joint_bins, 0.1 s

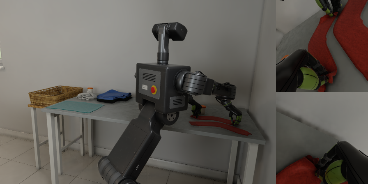R joints 77 -1 -98 41 -128 89 -62, 629 -96 815, 5 1 -100, 38 -93 1, 0, tips 15 34 124, 21 49 125, 3 47 124, -13 47 122, -28 49 109. L joints 65 49 -86 107 45 -50 41, 493 144 817, 1 0 -100, -88 48 0, 0, tips 16 -38 125, 21 -51 126, 6 -49 125, -12 -47 121, -28 -49 109. Torso joints 403. Base. Camera -683 -867 1314, 52 83 -21, 85 -53 2

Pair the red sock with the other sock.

131 130 129 134 129 132 129 0 128 128 128 128 128 128 128 128 128 128 128 128 128 128 128 130 130 129 131 130 125 128 0 128 128 128 128 128 128 128 128 128 128 128 128 128 128 128 128 128 128 128
